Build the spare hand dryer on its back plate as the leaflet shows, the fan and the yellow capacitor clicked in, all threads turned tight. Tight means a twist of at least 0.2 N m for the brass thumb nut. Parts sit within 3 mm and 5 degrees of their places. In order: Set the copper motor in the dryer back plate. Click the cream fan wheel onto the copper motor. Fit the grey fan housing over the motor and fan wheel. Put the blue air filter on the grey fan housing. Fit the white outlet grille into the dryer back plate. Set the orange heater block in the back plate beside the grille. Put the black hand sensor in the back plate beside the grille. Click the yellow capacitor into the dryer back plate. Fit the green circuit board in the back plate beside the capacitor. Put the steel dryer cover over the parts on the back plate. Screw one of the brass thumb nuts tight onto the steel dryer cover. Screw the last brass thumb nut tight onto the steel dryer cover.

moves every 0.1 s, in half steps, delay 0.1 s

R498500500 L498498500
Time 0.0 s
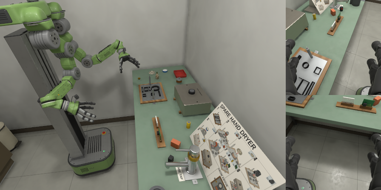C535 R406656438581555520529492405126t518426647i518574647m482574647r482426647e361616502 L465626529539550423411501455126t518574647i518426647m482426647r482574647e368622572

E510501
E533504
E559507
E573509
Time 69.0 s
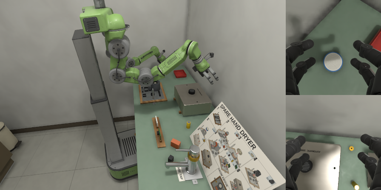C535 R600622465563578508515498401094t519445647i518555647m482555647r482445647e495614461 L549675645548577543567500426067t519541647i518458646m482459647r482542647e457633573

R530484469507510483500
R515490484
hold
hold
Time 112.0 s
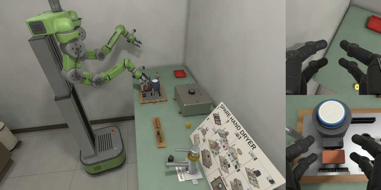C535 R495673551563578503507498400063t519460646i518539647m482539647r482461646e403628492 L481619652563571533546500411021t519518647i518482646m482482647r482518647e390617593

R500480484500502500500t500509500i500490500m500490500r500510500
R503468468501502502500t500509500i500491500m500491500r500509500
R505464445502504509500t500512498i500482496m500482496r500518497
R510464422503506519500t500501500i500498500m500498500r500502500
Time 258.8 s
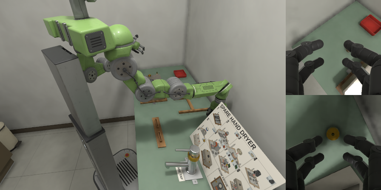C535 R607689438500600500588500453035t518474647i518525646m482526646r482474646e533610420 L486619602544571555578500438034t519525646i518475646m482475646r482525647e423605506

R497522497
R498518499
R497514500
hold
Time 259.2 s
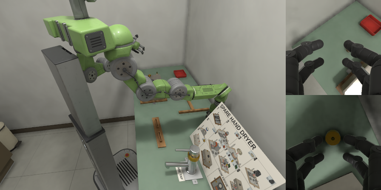C535 R606694437500600500588500453035t518474647i518525646m482526646r482474646e534611420 L486619602544571555578500438034t519525646i518475646m482475646r482525647e423605506

hold
hold
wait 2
R497498497
hold
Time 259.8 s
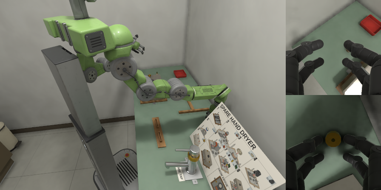C535 R606695437500600500588500453035t518474647i518525646m482526646r482474646e534611420 L486619602544571555578500438034t519525646i518475646m482475646r482525647e423605506

hold
hold
Rt500505500i500496500m500496500r500504500
hold
Rt500505500i500496500m500496500r500504500
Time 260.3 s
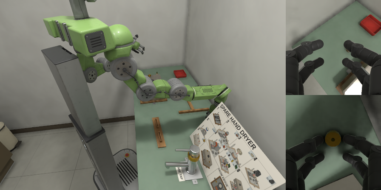C535 R606695437500600500588500453029t518478647i518523646m482523646r482477646e534611420 L486619602544571555578500438034t519525646i518475646m482475646r482525647e423605506

Rt500505500i500496500m500496500r500504500
Rt500505500i500496500m500496500r500504500
Rt501500500i500501500m500496500r500504500
Rm500496500r500504500
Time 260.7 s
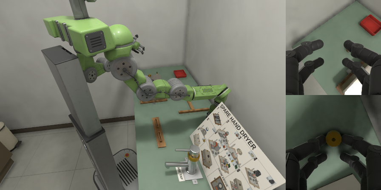C535 R606695437500600500588500453023t518482647i518521647m482519646r482480646e534611420 L486619602544571555578500438034t519525646i518475646m482475646r482525647e423605506

Rt500499500m500496500r500504500
Rm500496500r500504500
Rm500496500r500504500
Rm500496500r500504500
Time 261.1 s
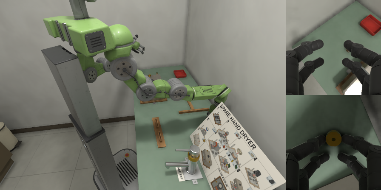C535 R606695437500600500588500453026t518480647i518522646m482515646r482485646e534611420 L486619602544571555578500438034t519525646i518475646m482475646r482525647e423605506

Rm500496500r500504500
Rm500496500r500505500
Rm500495500r500505500
Rm500495500r500505500
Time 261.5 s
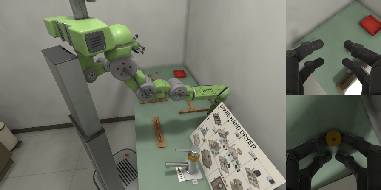C535 R606695437500600500588500453026t518480647i518522646m482510646r482490646e534611420 L486619602544571555578500438034t519525646i518475646m482475646r482525647e423605506

Rm500495500r500505500
Rt500507498i500491498m500492497r500508497
Rt500520492i500474490m500477486r500524486
Rt500504499i500496499m500494498r500506498
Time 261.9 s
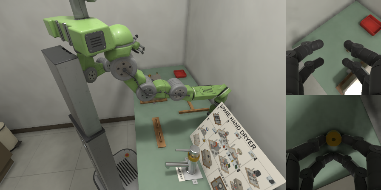C535 R606695437500600500588500453022t518482647i518520646m482506646r482494646e534611420 L486619602544571555578500438034t519525646i518475646m482475646r482525647e423605506

Rt500514494i500480492m500479489r500521489
Rt500525487i500465481m500465476r500535476
Rt500529484i500459476m500460469r500540469
Rt500529484m500460469r500540469
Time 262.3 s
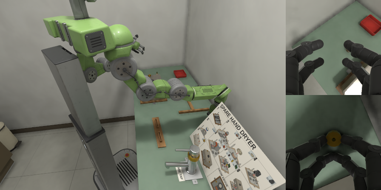C535 R606695437500600500588500453018t518484646i518519645m482505646r482495646e534611420 L486619602544571555578500438034t519525646i518475646m482475646r482525647e423605506

hold
hold
R497476500
R496454502500498500500
R485440508500488500500
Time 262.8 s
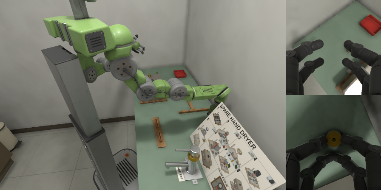C535 R606692437500600500588500453018t518484646i518519645m482504646r482495646e533610420 L486619602544571555578500438034t519525646i518475646m482475646r482525647e423605506

R469440519500476500500 L496498499
R452454533500460500500
R439470543499448502500
R433482546499440502500
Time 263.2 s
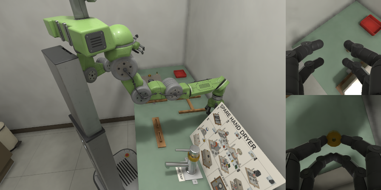C535 R601682441501600500595499469018t518484646i518519645m482504646r482495646e526611421 L486619602544571555578500438034t519525646i518475646m482475646r482525647e423605506

R436484546500436503500
R441486542500434503500
R447486539500434503500
R448486538500436500500
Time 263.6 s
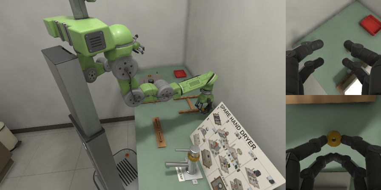C535 R588679451500600500599500513018t518484646i518519645m482504646r482495646e516614423 L486619602544571555578500438034t519525646i518475646m482475646r482525647e423605506

R451486534500436500500
R450488532500436503500
R453488531500436503500
R456488531502438501500
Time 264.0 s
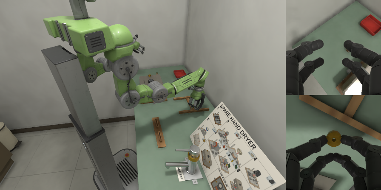C535 R577676459500600500579500562018t518484646i518519645m482504646r482495646e507616424 L486619602544571555578500438034t519525646i518475646m482475646r482525647e423605506

R456488531502438501500
R456488531500438500500
R459488528499436502500
R459488528499436502500
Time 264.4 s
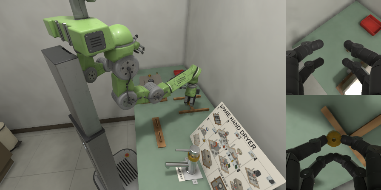C535 R569674465500600500548500588018t518484646i518519645m482504646r482495646e503617425 L486619602544571555578500438034t519525646i518475646m482475646r482525647e423605506

R459488528502436501500
R459490528502438501500
R459488528502438501500
R460488526500436500500
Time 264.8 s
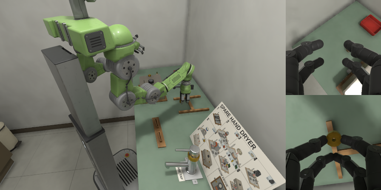C535 R559671472500600500498500600018t518484646i518519645m482504646r482495646e498619426 L486619602544571555578500438034t519525646i518475646m482475646r482525647e423605506

R461488528500436500500
R460490527499436502500
R460490527499438502500
R459488528502438501500
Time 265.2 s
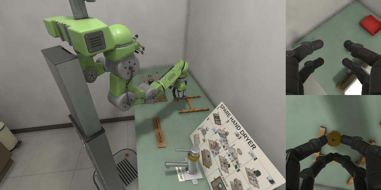C535 R551669478500600499453501588018t518484646i518519645m482504646r482495646e494620427 L486619602544571555578500438034t519525646i518475646m482475646r482525647e423605506

R461488528502436501500
R460488527500436500500
R460488527500436500500
R459488528499438502500
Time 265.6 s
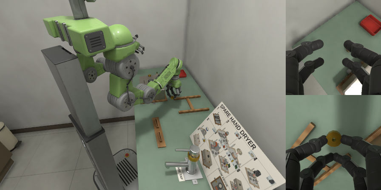C535 R544667483501600500422501562018t518484646i518519645m482504646r482495646e492620428 L486619602544571555578500438034t519525646i518475646m482475646r482525647e423605506

R459490528499438502500
R459488528502438501500
R457488530502436501500
R457488530500436500500
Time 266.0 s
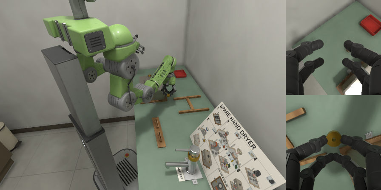C535 R534665491500600500401500515018t518484646i518519645m482504646r482495646e490620430 L486619602544571555578500438034t519525646i518475646m482475646r482525647e423605506

R456488531500438500500
R455486530500438503500
R453486531500436503500
R452486533502436501500
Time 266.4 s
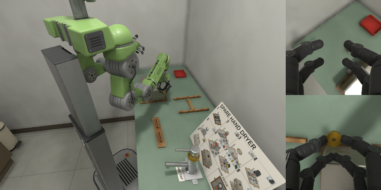C535 R526663496500600500403500475018t518484646i518519645m482504646r482495646e488620433 L486619602544571555578500438034t519525646i518475646m482475646r482525647e423605506

R451486534500436500500e489490519
R447484536500438500500e488484521 Le502506501
R445484538502438501500e486484523
R441484540502438501500
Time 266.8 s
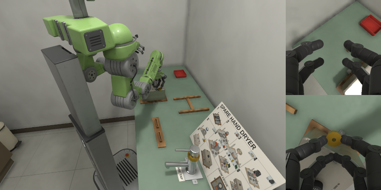C535 R516660504500600499425500434018t518484646i518519645m482504646r482495646e486618437 L486619602544571555578500438034t519525646i518475646m482475646r482525647e423605506

R441482540502442501500
R444486539500448500500
R451494534500458500500
R465510523502472501500
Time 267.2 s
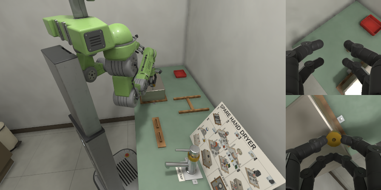C535 R503657513500600499459500409018t518484646i518519645m482504646r482495646e483616442 L486619602544571555578500438034t519525646i518475646m482475646r482525647e423606506

R480524512502484501500
R492520501t500528485i500459475
R497506497500498500500
hold
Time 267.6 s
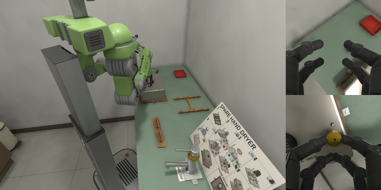C535 R498660517500600499473499404018t518484646i518519645m482504646r482495646e481618445 L486619602544571555578500438034t519525646i518475646m482475646r482525647e423606506

hold
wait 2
R501500496
hold
hold
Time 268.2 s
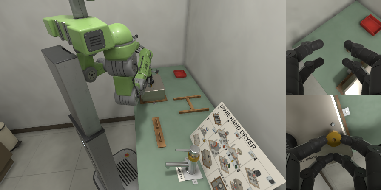C535 R498660517500600499473499404018t518484646i518519645m482504646r482495646e481618445 L486619602544571555578500438034t519525646i518475646m482475646r482525647e423606506

hold
R508502496
R515506494501500498500
R518508494
R515506494
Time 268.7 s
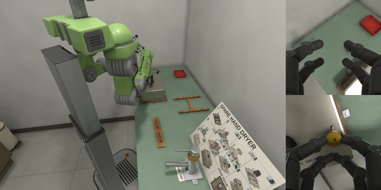C535 R500661516500600499473500404018t518484646i518519645m482504646r482495646e482619444 L486619602544571555578500438034t519525646i518475646m482475646r482525647e423606506

R511504496
R507502495
R504504495
R501508496
